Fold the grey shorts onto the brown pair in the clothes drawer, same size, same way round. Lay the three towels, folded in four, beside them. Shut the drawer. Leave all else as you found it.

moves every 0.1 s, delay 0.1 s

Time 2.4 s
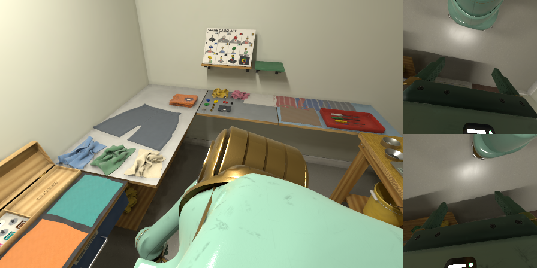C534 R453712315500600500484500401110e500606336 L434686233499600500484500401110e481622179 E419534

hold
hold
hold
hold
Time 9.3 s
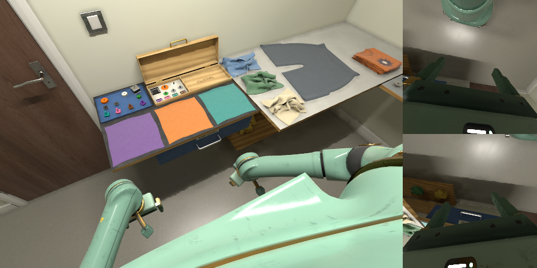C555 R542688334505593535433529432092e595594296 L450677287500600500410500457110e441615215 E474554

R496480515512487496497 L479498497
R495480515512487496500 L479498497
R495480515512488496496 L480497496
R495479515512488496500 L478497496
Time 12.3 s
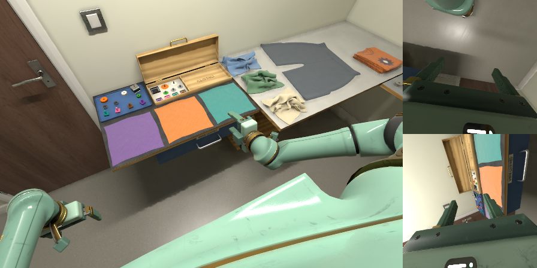C555 R529641364460534585515594469061e607577304 L404669279500600500410500457110e416610207 E474554

R500508500e502511497 Le499509500
R500509500e502512497 Le499510500
R500511500e501513497 Le499511500
R500512500500499500500e501514497 Le499512501
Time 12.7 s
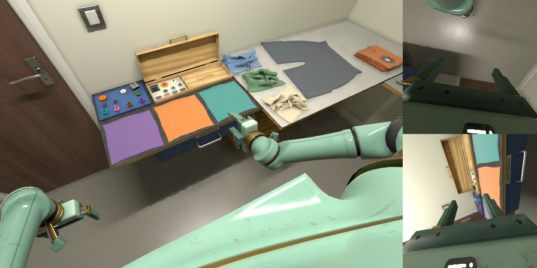C555 R529641364460534585515594469061e607579302 L404665279500600500410500457110e416610207 E474554

R500513500e501516497 Le498513501
R500515499e501517497 L500499500e498515501
R500515499e501518498 Le498516502
R500516500e501519498 Le498516502
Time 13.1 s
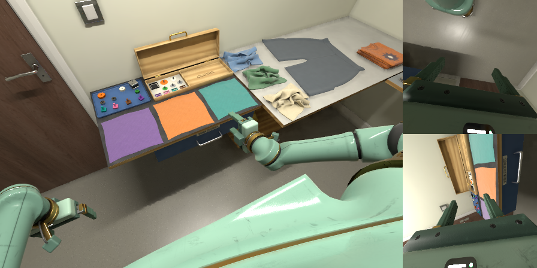C555 R529641363459535584515594469061e608580300 L404658278500600500410500457110e416610206 E474554

R500517500e501520498 Le497517503
R500518500e501521498 Le497518504
R500519499e501521498 Le496518504
R500519500e500521498 L500499500e495518505
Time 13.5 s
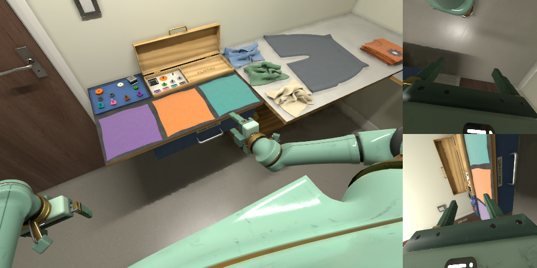C555 R530641362459535584515594469061e609580298 L405649277499600501410500457110e415609206 E474554

R500520500e500522498 Le493518505
R500521499e500523498 Le491517505
R500522499e500523498 Le487515505
R500522500e500523498 Le484513505
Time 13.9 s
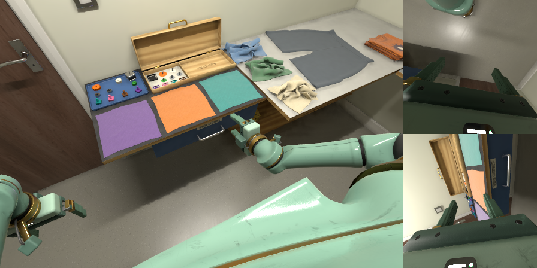C555 R531641361459535584515594469061e610582296 L405641276499600501410500457110e412608206 E474554

R500523500e500524498 L499500500e479511504
R500523500e500524498 Le474507504
R500522500e500524498 L500500500e472504504
R500523499e500524498 Le472503504
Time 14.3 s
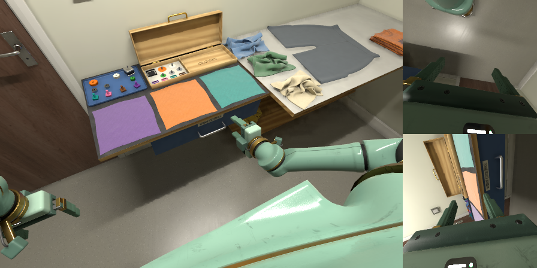C555 R532642359459535584515594469061e610583293 L406632274499600501410499457110e402603206 E474554

R500522500e500524499 L500499500e472502505
R500522500e500523499 Le473501505
R500522500e500523499 Le475500506
R500520499e500522499 Le477500506
